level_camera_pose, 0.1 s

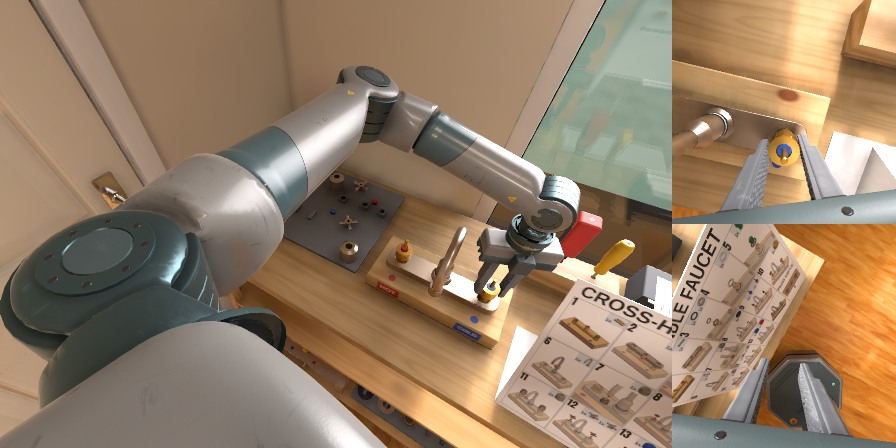R 486 404 -5, 0 100 0, -21 1 -98, 40. L 335 605 350, 0 100 0, 98 0 -19, 38. Base. Head 47 48. Camera 710, 0 75 67, 100 0 0
R621601249500600500479501402040 L584651337500600500598500481038 B500500500 E500500

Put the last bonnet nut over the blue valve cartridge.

R621601249500600500479500402040 L584652337500600500598500481026
